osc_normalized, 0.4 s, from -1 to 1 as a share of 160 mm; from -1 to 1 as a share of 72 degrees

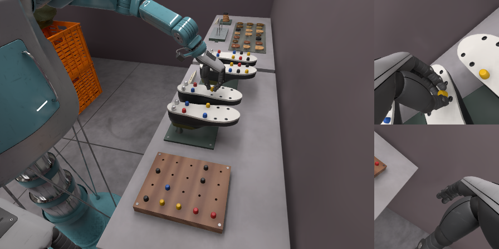R 407 -197 240, 0 0 -100, 100 0 0, 96, tips 15 -12 123, 21 106 124, 4 106 125. L 476 458 142, 0 0 -100, -99 -17 0, 7, tips 15 -35 125, 24 -58 125, 6 -57 126. Base. Camera 627 -218 586, -26 68 -68, 94 34 -1

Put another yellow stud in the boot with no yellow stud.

[0.000, 0.000, 0.000, 0.000, 0.000, 0.000, -1.00, 0.000, 0.000, 0.000, 0.000, 0.000, 0.000, 0.000, 0.000, 0.000, -0.002, 0.005, -0.049, 0.000, 0.000, 0.000, 1.00, -0.009, 0.002, 0.000, 0.000, 0.000, 0.000, 0.000, 0.000, 0.000, 0.000, 0.000, 0.000]
